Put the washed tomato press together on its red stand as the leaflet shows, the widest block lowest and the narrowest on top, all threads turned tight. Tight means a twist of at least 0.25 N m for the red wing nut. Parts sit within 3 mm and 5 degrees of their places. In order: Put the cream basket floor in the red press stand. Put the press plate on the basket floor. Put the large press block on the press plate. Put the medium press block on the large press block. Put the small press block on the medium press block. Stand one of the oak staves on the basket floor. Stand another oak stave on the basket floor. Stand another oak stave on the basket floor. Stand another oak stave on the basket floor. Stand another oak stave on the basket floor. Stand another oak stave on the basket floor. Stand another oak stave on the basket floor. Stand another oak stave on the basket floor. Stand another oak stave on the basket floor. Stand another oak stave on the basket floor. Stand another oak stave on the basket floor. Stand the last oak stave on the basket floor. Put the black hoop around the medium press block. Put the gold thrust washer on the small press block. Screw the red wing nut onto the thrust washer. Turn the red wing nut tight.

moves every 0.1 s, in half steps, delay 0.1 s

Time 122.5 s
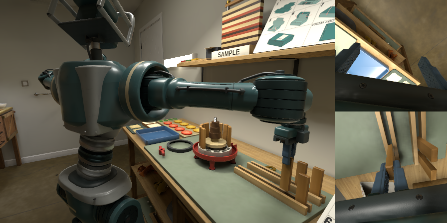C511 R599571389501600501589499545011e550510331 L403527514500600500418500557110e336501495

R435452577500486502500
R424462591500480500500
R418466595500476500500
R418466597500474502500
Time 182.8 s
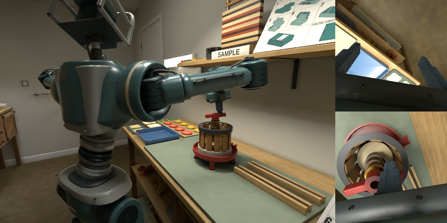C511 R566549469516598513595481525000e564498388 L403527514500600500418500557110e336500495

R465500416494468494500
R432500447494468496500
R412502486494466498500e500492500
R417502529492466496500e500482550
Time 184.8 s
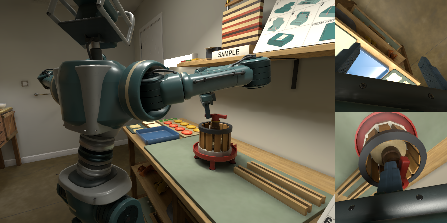C511 R547550466517598513501486599000e564497385 L403527514500600500418500557110e336500495

R560500549496472496500
R563500521498478496500
R552500502498484498500
R530492493498490500500
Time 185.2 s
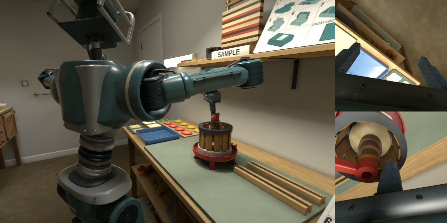C511 R558551475517598514482490598000e563498393 L403527514500600500418500557110e336500495

R510478494498496502500
R496468492496500506500
R491466486492500512500
R489474476487500513540
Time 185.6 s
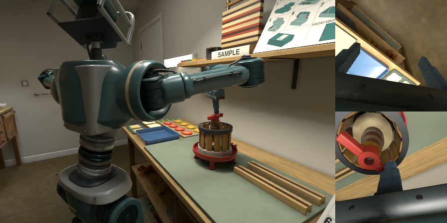C511 R560546473513599511479492598000e563497392 L403527514500600500418500557110e336500495

R487486467487500513540
R487496465489500514540
R487502467492500512540
R491504478494500508540
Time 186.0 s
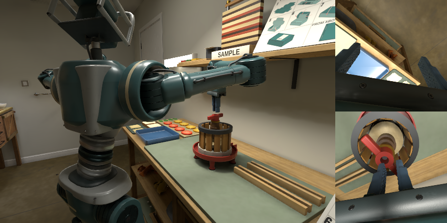C511 R558543466503600503480498598024e563496390 L403527514500600500418500557110e336500495

hold
R498502498
hold
hold
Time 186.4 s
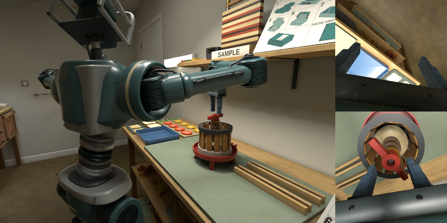C511 R557543464501600501480499598060e564497389 L403527514500600500418500557110e336500495

hold
hold
R500500502
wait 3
R500508500500514502500e500498498
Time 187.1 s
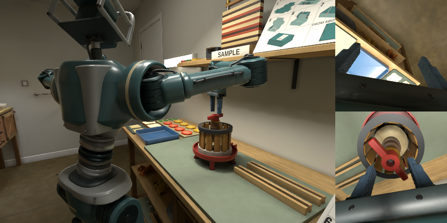C511 R557544464501600501480499598060e564497389 L403527514500600500418500557110e336500495

R500518500498526502500e500500498
R500526498500530500500e500502500
R498532498500530500500
R500528498500530500500
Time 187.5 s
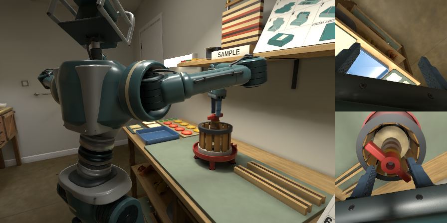C511 R557546464500600500492500600060e564497389 L403527514500600500418500557110e336500495

R500522498500534500500
R500512500500558500500
R500504500500582500500
R500500500500592500500
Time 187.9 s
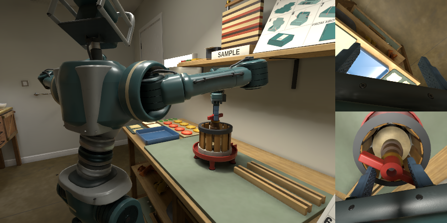C511 R557552464500600500526500597060e564498388 L403527514500600500418500557110e336500495

R500500500500594500500
R500500500502596498500e500494496
R500500500502596498500
R500500500500596500500
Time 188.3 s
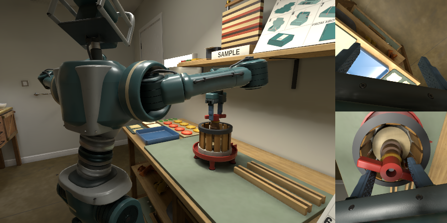C511 R557552464500600501582499558060e564498388 L403527514500600500418500557110e336500495

R500500500500594500500e498492500
R500500500500584500500
R500498500500572500500
R500498500500558500500
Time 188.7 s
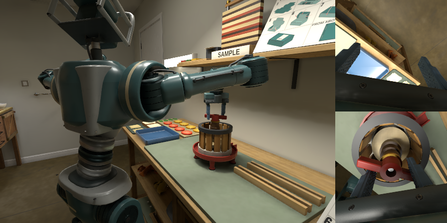C511 R557552464501600501600499494060e564496388 L403527514500600500418500557110e336500495

R500500500500548500500
R500500500500538500500
R500500500500530500500
R500500500500524500500
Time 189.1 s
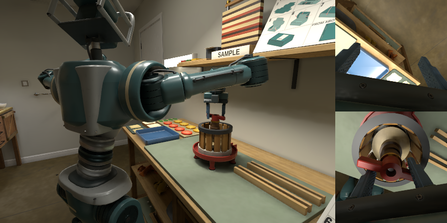C511 R557552464501600501591500458060e564496388 L403527514500600500418500557110e336500495

R500500500500522498500
R500500500500518498500
R500500500500514500500
hold
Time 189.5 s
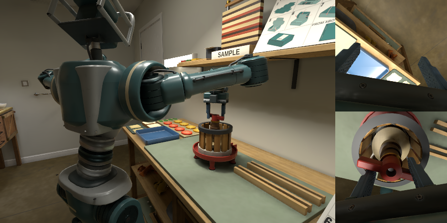C511 R557552464501600501583500444061e564496388 L403527514500600500418500557110e336500495

R500500500500498500500
hold
hold
hold
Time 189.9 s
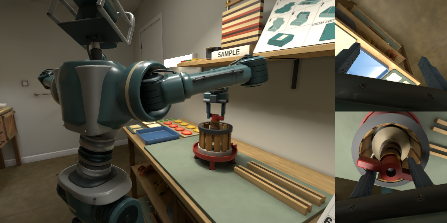C511 R557552464501600501583500444060e564496388 L403527514500600500418500557110e336500495

hold
R500494500500492500500
R500486500500486500500
R500476500500488500500
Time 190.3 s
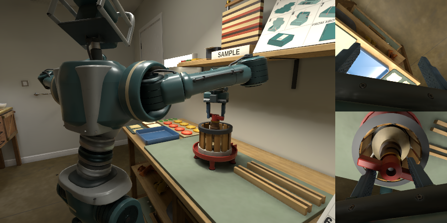C511 R557551464501600501585500447060e564496388 L403527514500600500418500557110e336500495

R500466500500496500530
R496446496
R490430490
R475440471
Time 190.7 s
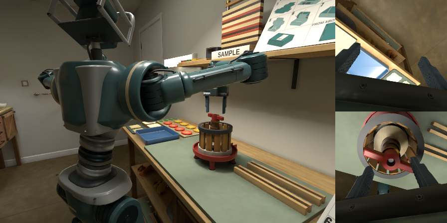C511 R556542463501600501586500450074e563494388 L403527514500600500418500557110e336500495

R460464450
R443484428
R428494411500500500500e501502428
R426498409e497500430
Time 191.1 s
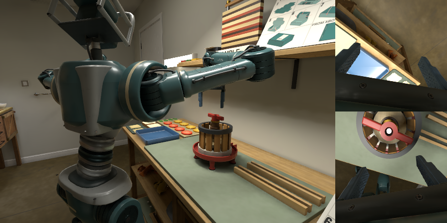C511 R546534451501600501586499450090e563491380 L403527514500600500418500557110e336500495

R433502419
R452502442
R471502465
R487500485
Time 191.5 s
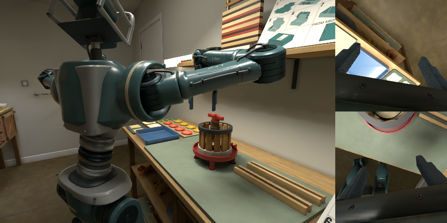C511 R534535436502600501586499450090e563492367 L403527514500600500418500557110e336500495

R496500496
hold
hold
hold
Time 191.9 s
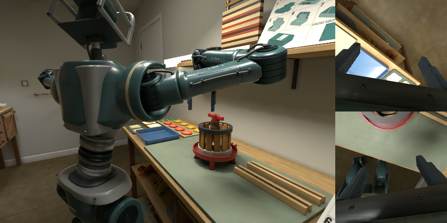C511 R533535434502600501586499450090e563493366 L403527514500600500418500557110e336500495

hold
hold
hold
hold
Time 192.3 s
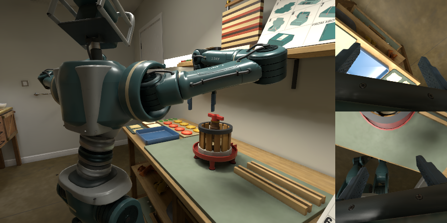C511 R533535434501600501586499450090e563493366 L403527514500600500418500557110e336500495

hold
hold
hold
hold
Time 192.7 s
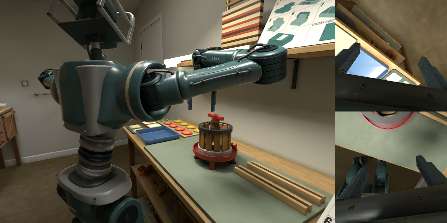C511 R533535434501600501586499450090e563493366 L403527514500600500418500557110e336500495

done
